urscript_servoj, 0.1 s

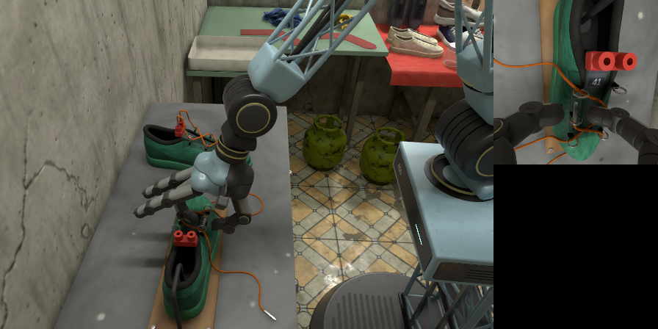R joints -12 15 6 126 4 19 12, 615 187 89, 30 15 -94, 95 1 31, 26, tips 0 -26 158, 30 125 157, 0 24 160, -30 125 157. Torso joints 523. Camera 481 700 701, 7 -75 -65, -99 -10 1
servoj([-0.2131, 0.2649, 0.1001, 2.2053, 0.0653, 0.3316, 0.2090])
rq_move(211)
set_thumb([0.000, -0.026, 0.158])
set_index([0.030, 0.125, 0.157])
set_middle([0.000, 0.024, 0.160])
set_ring([-0.030, 0.125, 0.157])
set_torso([0.523])

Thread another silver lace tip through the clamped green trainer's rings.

servoj([-0.2121, 0.2634, 0.1007, 2.2048, 0.0663, 0.3338, 0.2080])
rq_move(226)
set_thumb([0.000, -0.022, 0.158])
set_middle([0.000, 0.019, 0.160])
